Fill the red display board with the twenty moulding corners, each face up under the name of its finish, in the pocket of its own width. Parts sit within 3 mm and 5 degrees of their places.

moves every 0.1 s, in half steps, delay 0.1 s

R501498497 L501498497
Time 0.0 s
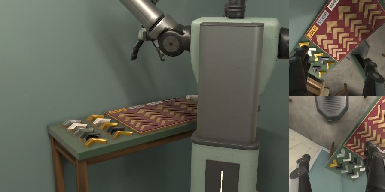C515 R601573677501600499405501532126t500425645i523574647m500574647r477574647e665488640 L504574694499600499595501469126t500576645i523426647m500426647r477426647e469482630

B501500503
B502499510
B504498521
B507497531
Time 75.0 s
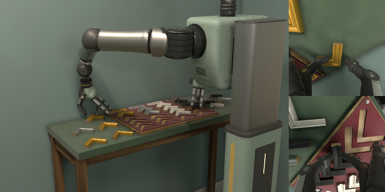C515 R572643729489599493480491403016t500483644i523587641m500516646r477589640e647543738 L430644691505599511402503521034t500527645i523398629m500475646r477398629e450542618

R500506500 L502514499
R498502501 L501514497
R500502500503500501500 L503514497
R501504497506500504500 L501510497
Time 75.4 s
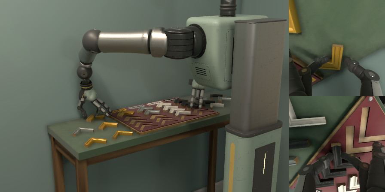C515 R571644729489599493480491402016t500483644i523587641m500516646r477589640e647544738 L430648691505599511402503521034t500527645i523398629m500475646r477398629e450544619

R503504497506500506500 L501506497
hold
hold
hold
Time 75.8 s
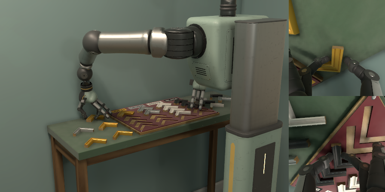C515 R571645729486599497480494402016t500483644i523587641m500516646r477589640e649545738 L430649691505599511402503521034t500527645i523398629m500475646r477398629e451545619

Rt500510497m500483494 L502498499502500499500t500497500m500503500
R501498497t500499500m500499500 L503498501t500495500m500505500
Rm500501500 L502498499502500499500t500495500
R502500499 L502498499t500495500m500505500
Rt500499499m500500499 Lt500495500m500505500
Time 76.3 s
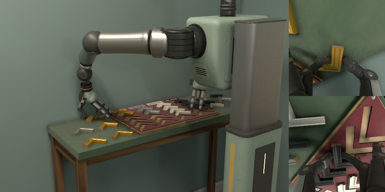C515 R571645729487599497480494402019t500481644i523587641m500518647r477589640e649545738 L430649691506599512402503521027t500523645i523398629m500479646r477398629e450545619

Rt500499500m500500499 Lt500495500m500505500
Rt500495500m500503499 Lt500493498i500501501m500511496r500502502
R502498499m500503500 Lt500486494i500504504m500522490r500504504
R502496499t500495500 Lt500480491i500506505m500531484r500506505
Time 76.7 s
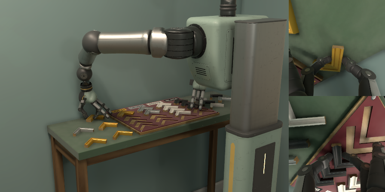C515 R571645729487599497480494402022t500481644i523587641m500520646r477589640e649545738 L430649691506599513402503521022t500521645i523398629m500481647r477398629e450545619

R502490499t500496500 L502496499i500507506r500506505
R508476506502500499500t500498500i500506496r500505496 L501480497t500480491i500506505m500531485r500506505
R518464515501500497500t500499501i500508494r500507495 L506462498i500506505r500507505
R528472526i500511492r500511492 L518454496i500506504r500507505
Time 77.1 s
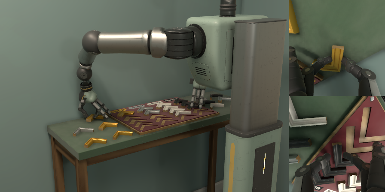C515 R572643730487599497480494402029t500476644i523588640m500522646r477590640e650543737 L430648691506599512402503521020t500519644i523405635m500482646r477404635e450544618

R536486536499500498500 L534458494r500506504
R543496544i500507494m500501500r500505496 L558474490497500499500i500504502r500506504
R547498549501500496500r500504496 L578490487497500497500i500505503r500505503
R549500548i500504497r500504496 L594498484i500506503
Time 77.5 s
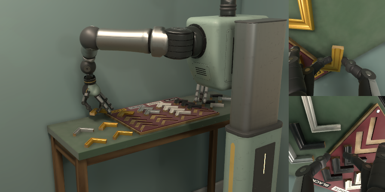C515 R579639737488599497480494402029t500475645i523597634m500522646r477599633e657542736 L437640690506599512402503521020t500519644i523411640m500482646r477412640e449540614

R546498547501500496500i500507494 L600500484499500498500
R548498547i500504496e517490494 L602498483499500496500i500504502r500502501e501498496
R546500547501500497500i500503498e514492493 L600500484i500505502r500502501
R541502545501500497500 L592502484497500497500
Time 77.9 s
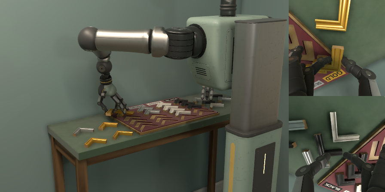C515 R589639748491600497480495402030t500475645i523602630m500523646r477602629e662540733 L458640687507599511402505521020t500519644i523417643m500482646r477416643e448540611

R536506536501500496500 L580506487
R526514525 L558514490i500502501r500502501
R516520516 L535520492
R508514506 L515512495
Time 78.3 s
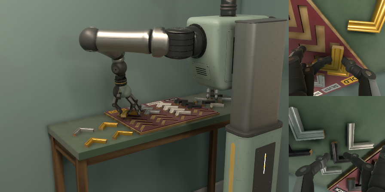C515 R597641757493600497480495402030t500475645i523602630m500523646r477602629e665541732 L476642684508599510402506520020t500519644i523422645m500482646r477417643e448541613

L505504496499500498500
hold
hold
R499498498
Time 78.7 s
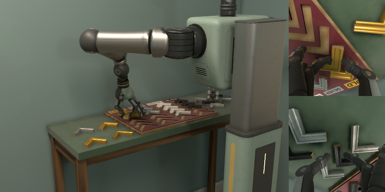C515 R598643758493600497480496402030t500475645i523602630m500523646r477602629e665542732 L478643684509599509402507520020t500519644i523422645m500482646r477418644e448543613

hold
R499498496 L499498498
R499498496
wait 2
R493502498 L499506498
